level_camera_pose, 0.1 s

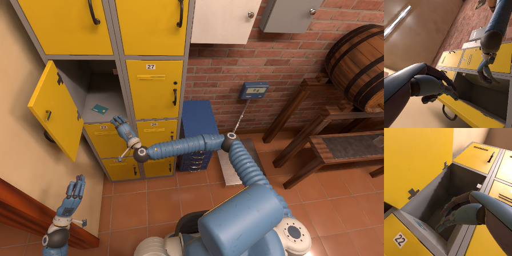R -312 890 660, -60 41 69, -27 -91 31, 25, tips 15 22 145, 23 62 143, 6 61 142, -10 62 138. L -394 870 345, -16 0 99, -57 82 -9, 0, tips 15 -33 144, 22 -50 143, -1 -35 81, -12 -32 71. Camera 1269, 9 79 60, 99 -12 0
R422723415440541569473409531025t500500500i500500500m500500500r500500500 L401717336484500599443582491000t500500500i500500500m500500500r500500500

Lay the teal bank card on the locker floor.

R429720404440541569473409531032t500495500i500505500m500505500r500504500
